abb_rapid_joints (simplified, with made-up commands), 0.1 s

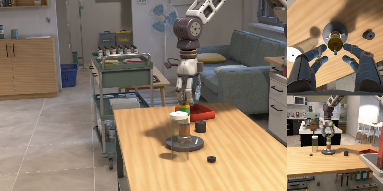R joints -29 47 82 0 51 151, 777 320 176, 0 0 -100, -53 -85 0, 42, tips 18 -29 146, 18 29 147, -18 28 146, -18 -28 147. Torso joints 536. Camera 1114 1885 572, -11 -97 -23, -99 12 -3
MoveAbsJ [-29.2,47.4,81.8,-0.1,51.0,151.2], v10, fine, tool0;
g_MoveTo 41.8;
Set_thumb [18.0,-29.0,146.2];
Set_index [18.4,28.8,146.7];
Set_middle [-18.4,28.3,146.3];
Set_ring [-18.4,-28.1,146.6];
Set_torso [536.0];

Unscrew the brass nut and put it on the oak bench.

MoveAbsJ [-29.2,47.4,81.8,-0.1,51.0,150.6], v20, fine, tool0;
g_MoveTo 34.8;
Set_thumb [18.0,-25.0,146.2];
Set_index [18.4,23.8,146.7];
Set_middle [-18.4,23.3,146.3];
Set_ring [-18.4,-23.1,146.6];
